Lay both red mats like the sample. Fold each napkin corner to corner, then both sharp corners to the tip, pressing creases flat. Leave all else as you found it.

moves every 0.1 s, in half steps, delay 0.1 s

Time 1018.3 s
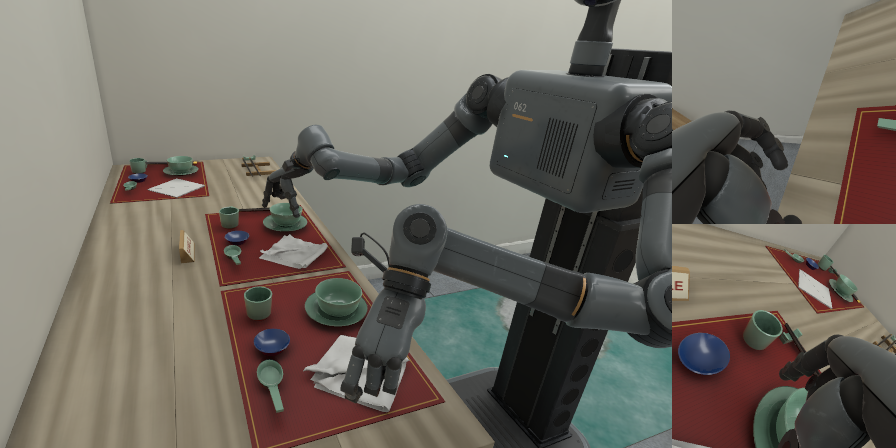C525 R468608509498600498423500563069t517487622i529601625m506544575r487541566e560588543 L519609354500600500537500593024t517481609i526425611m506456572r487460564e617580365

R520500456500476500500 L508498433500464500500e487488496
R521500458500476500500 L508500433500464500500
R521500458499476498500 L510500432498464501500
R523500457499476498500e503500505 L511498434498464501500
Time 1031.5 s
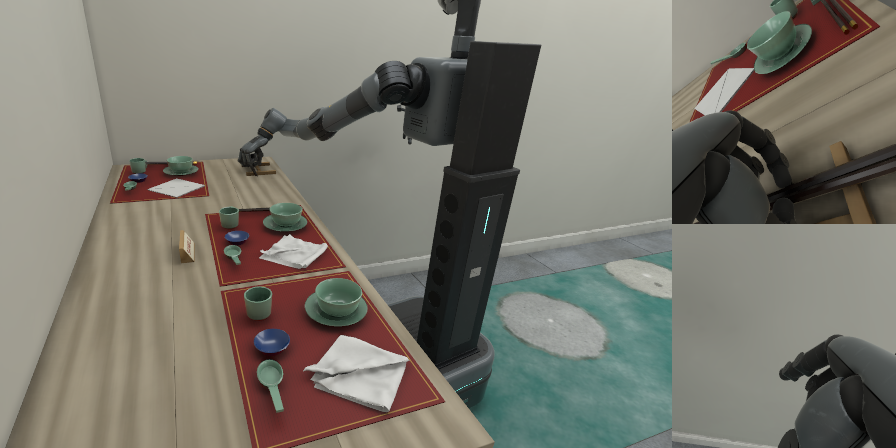C525 R590608732499600501502499600069t517487622i529601625m506544575r487541566e662590661 L418630660500600500581500559003t517469607i525444609m506455564r486457556e493571603

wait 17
L500500500
L500492500
L500482500
L500474500
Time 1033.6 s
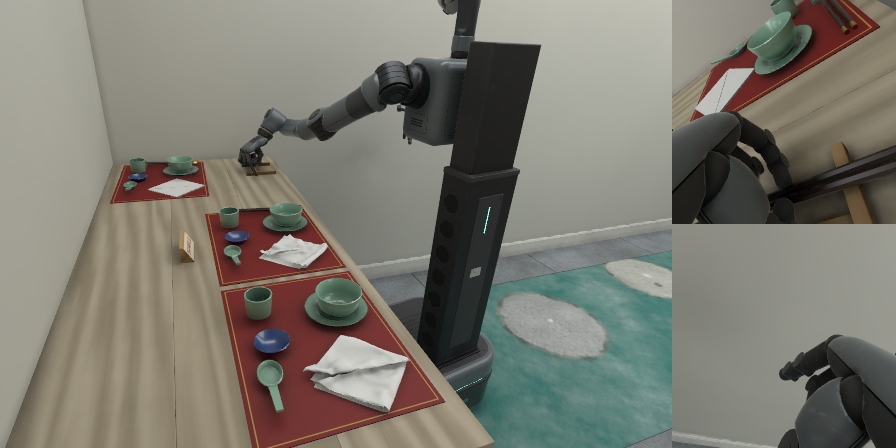C525 R590608732499600501502499600069t517487622i529601625m506544575r487541566e662590661 L418629660500600500581500559003t517469607i525445609m506455564r486457556e493571603

L500474500
L500484500
L500494500t502494498
hold
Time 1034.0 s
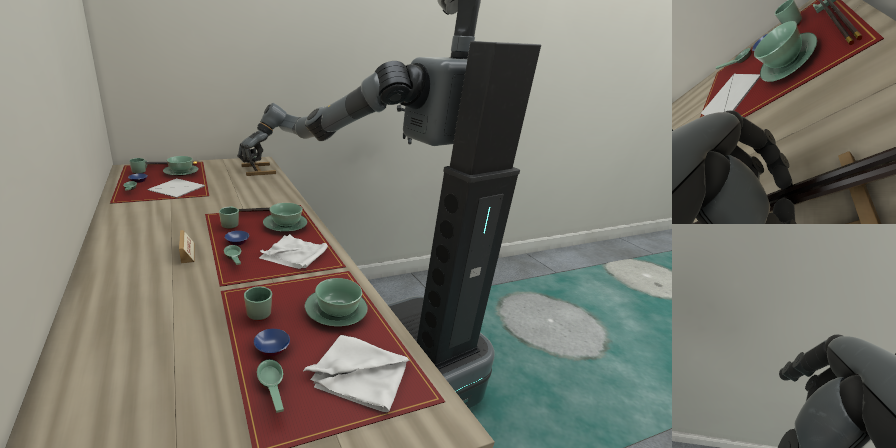C525 R590608732499600501502499600069t517487622i529601625m506544575r487541566e662590661 L418625660500600500581500559003t517469608i525445609m506455564r486457556e492570602

hold
hold
hold
hold
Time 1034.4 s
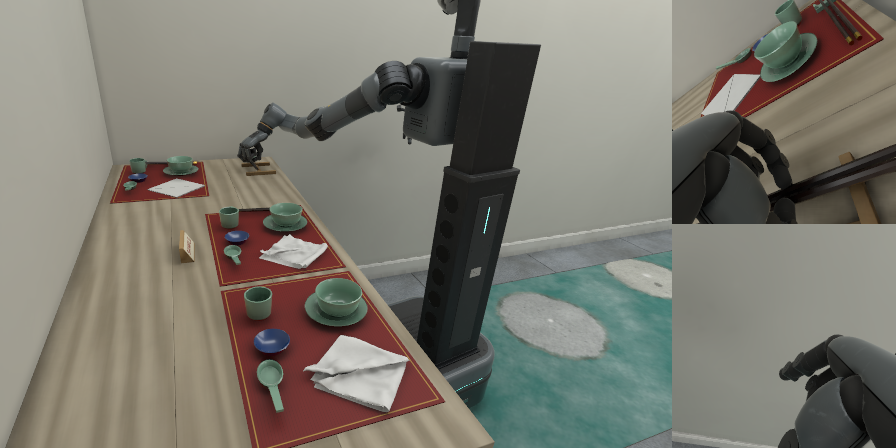C525 R589608732499600501502499600069t517487622i529601625m506544575r487541566e662590661 L418625660500600500581500559003t518469608i525445609m506455564r486457556e492570602

hold
hold
hold
hold
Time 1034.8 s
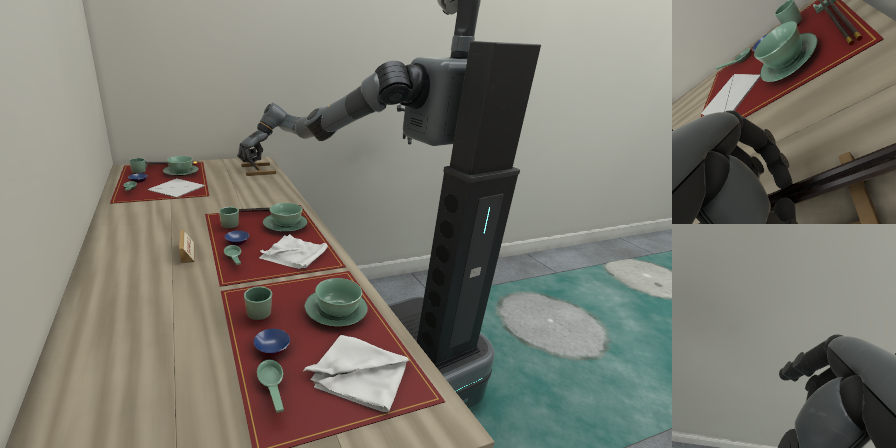C525 R589608732499600501502499600069t517487622i529601625m506544575r487541566e662590661 L418625660500600500581500559003t518469608i525445609m506455564r486457556e492570602

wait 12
Lt501495498
hold
hold
Lt501494498
hold
hold
Rt500509502i500499500 L500482500
Rt500514502i500494500 L500462500
Rt499516501i499491499 L500436500
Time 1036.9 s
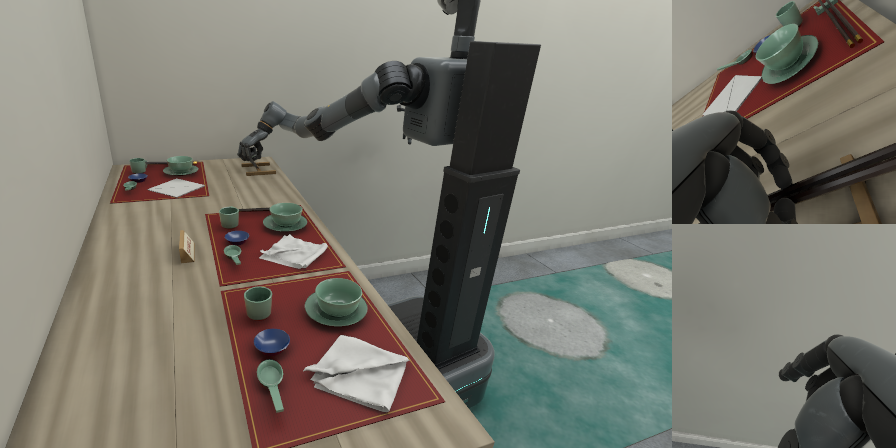C525 R589608732499600501502499600063t517492623i528599626m506544575r487541566e662590661 L418622660500600500581500559003t518469608i525445609m506455564r486457556e491570601

Ri499492499 L500420500
Rt500503500i500498499 L500428500e482480491
Rt500501500i500499500 L500452500
Ri500497500 L500478500
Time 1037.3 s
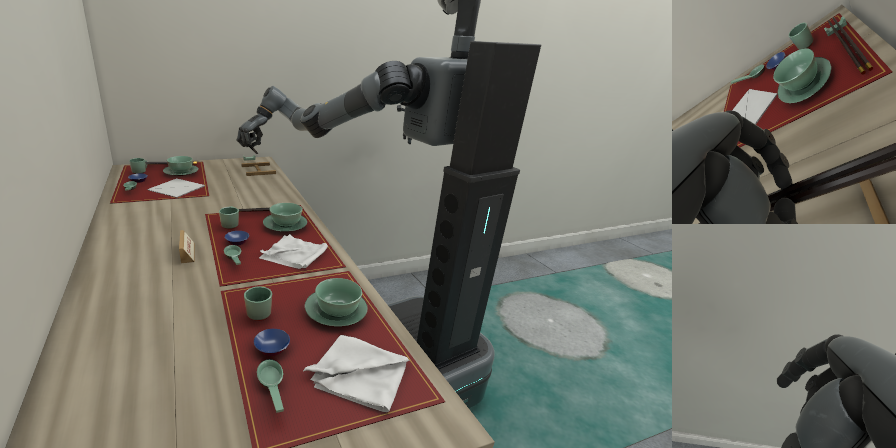C525 R590608732499600501502499600047t517504624i528591625m506544575r487541566e662590661 L418608660500600500581500559003t518469608i525445609m506455564r486457556e488567599

Ri500497500
L502500499
hold
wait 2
B501500502
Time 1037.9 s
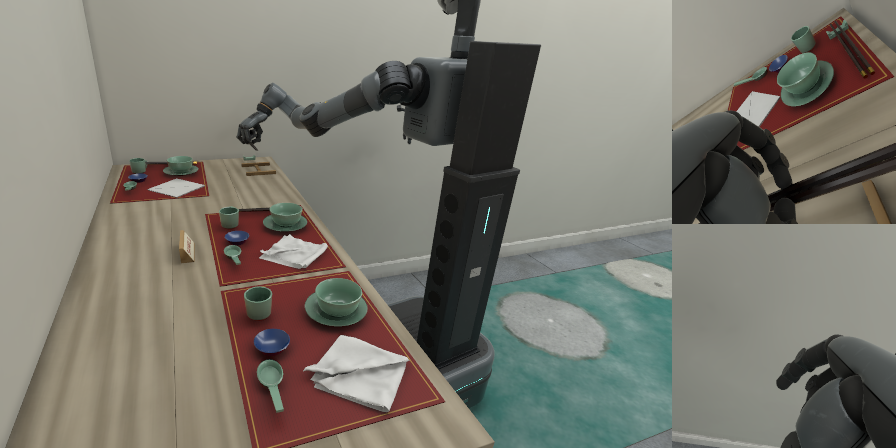C525 R590608732499600501502499600045t517504624i527588625m506544575r487541566e662590660 L418606660500600500581500559003t518469608i525445609m506455564r486457556e488566599

B502500510
B505500523
R497500499 L496500497 B509500537
B512501548
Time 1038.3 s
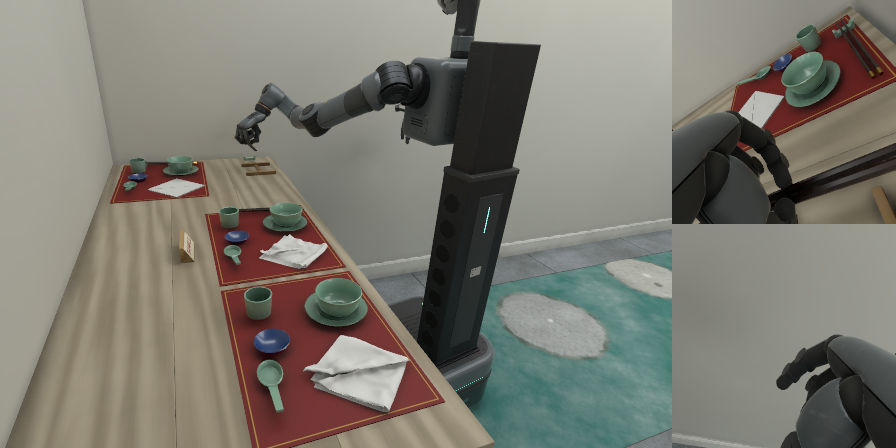C525 R585608732499600501499499600045t517504624i527588625m506544575r487541566e659590663 L416606656500600500579500561003t518469608i525445609m506455564r486457556e487566597

R494500501 L496504497t500494498 B514501557
B515501564
B517501570
L499498498 B518501576
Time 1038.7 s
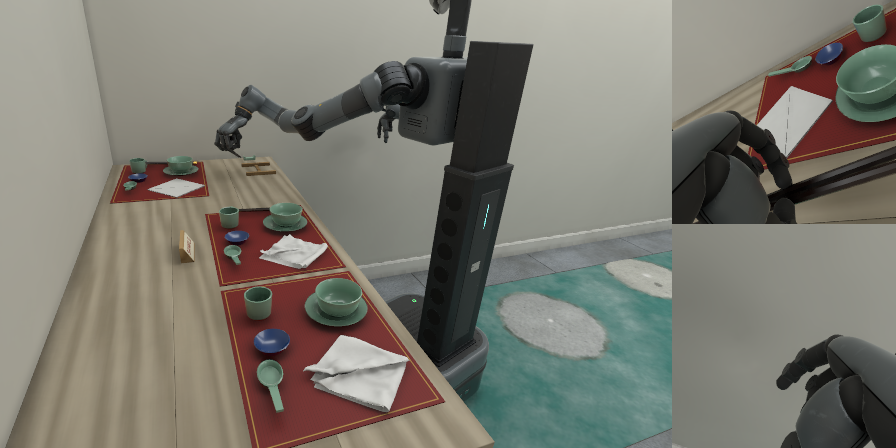C525 R556608732499600500483499599045t517504624i527588625m506544575r487541566e641590676 L401606629500600499568500573003t517469608i525445609m506455564r486457556e482567582

B519502578
R497500499 L499502498 B519502579
L501500497 B519502576
B518501571
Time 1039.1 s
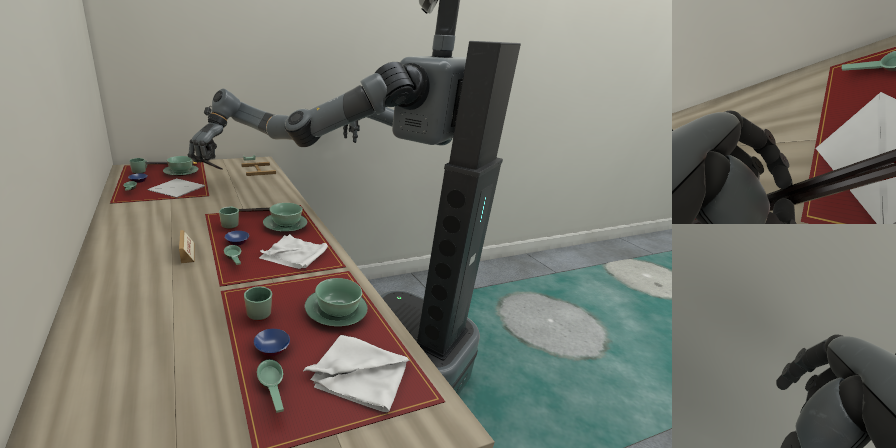C525 R517608724499600500461499592045t517504624i527588625m506544575r487541566e613590689 L390606588500600500549500587003t517469608i525445609m506455564r486457556e479567561

B516501564
L501498502t502494498 B514501557
L501498502 B512501548
R503498501 L502498504 B509501537
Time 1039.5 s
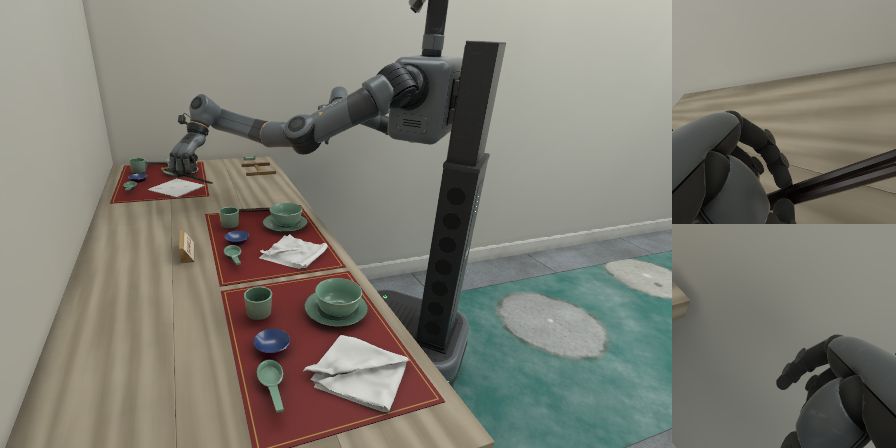C525 R486608710499600500444499583045t517504624i527588625m506544575r487541566e586590694 L388606551500600500531500595003t517469608i525445609m506455564r486457556e481567542

B506501524
R505500502 L502498504 B503500511
R506500504 L500496504
hold
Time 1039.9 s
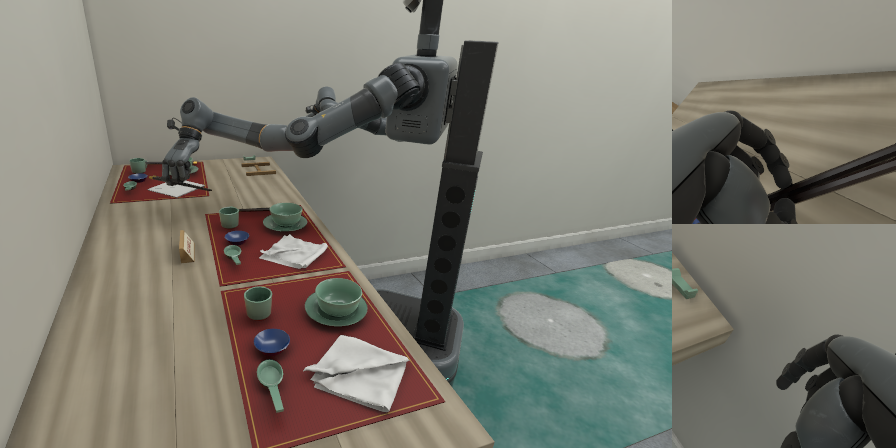C525 R474608702499600500437499578045t517504624i527588625m506544575r487541566e575590695 L389606537500600500523500597003t517469608i525445609m506455564r486457556e482567535

hold
hold
hold
R486500498504492498500
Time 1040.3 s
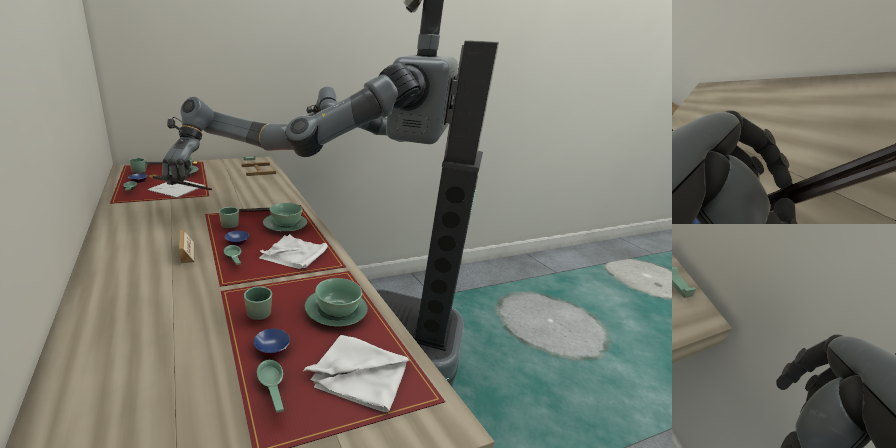C525 R474608703499600500437499578045t517504624i527588625m506544575r487541566e576590695 L389606538500600500523500597003t517469608i525445609m506455564r486457556e482566536

R469502496505484497500
R452504493509476495500
R444504491511468495500 Lt501494497
R439502491512466494500
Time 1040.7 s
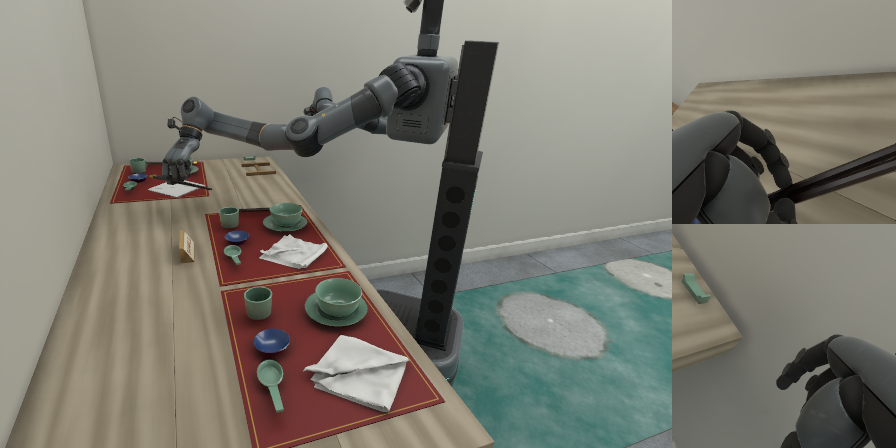C525 R468609702501600504429498570045t517504624i527588625m506544575r487541566e571589696 L389606538500600500523500597003t517469608i525445609m506455564r486457556e482566536

R439502491513466495500
R440504492513468498500
R440504492512466496500
R441504490512466496500
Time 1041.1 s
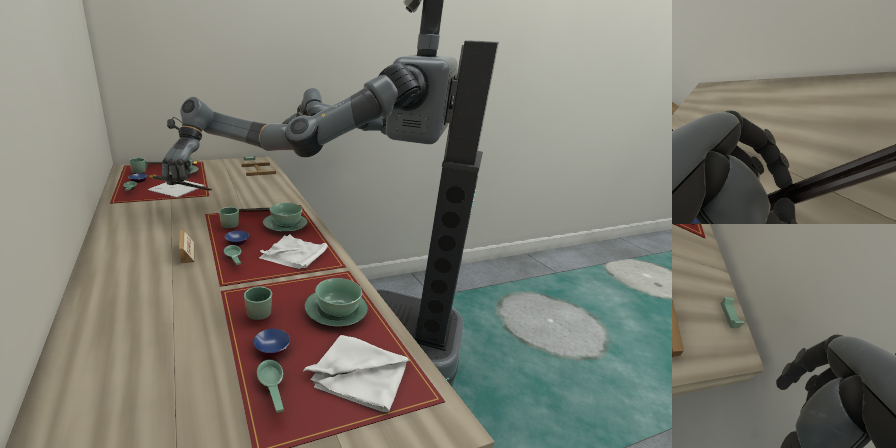C525 R455609700503599515414495550045t517504624i527588625m506544575r487541566e562584698 L389606537500600500523500597003t517469608i525445609m506455564r486457556e482566536

R441504490513466498500
R441504490513466500500
R441504490513468500500
R442504491513468503500
